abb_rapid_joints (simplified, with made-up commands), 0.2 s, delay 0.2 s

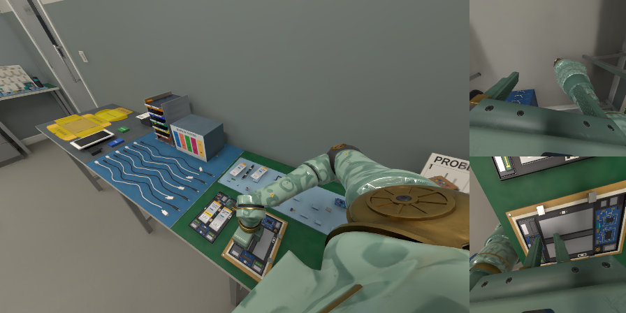R joints 53 61 -93 130 -155 90 29, 263 -242 948, -1 0 -100, 33 -94 0, 24. L joints 83 91 -79 130 128 -111 75, 299 398 1161, 0 0 -100, 0 -100 0, 110. Torso joints 479. Base. Camera 95 -53 1529, 62 -48 -62, -62 -79 0
T_ROB_R: MoveAbsJ [53.2,61.0,-93.0,130.0,-155.4,89.7,28.9], v10, fine, tool0;
T_ROB_R: g_MoveTo 23.7;
T_ROB_L: MoveAbsJ [82.5,91.4,-78.6,129.6,127.9,-111.3,74.5], v10, fine, tool0;
T_ROB_L: g_MoveTo 110.0;
Set_torso [479.2];
Set_base [0.0,0.0,0.0];

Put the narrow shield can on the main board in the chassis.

T_ROB_R: MoveAbsJ [48.7,79.5,-91.6,130.9,-148.6,74.7,21.9], v400, fine, tool0;
Set_base [-0.2,0.0,0.0];
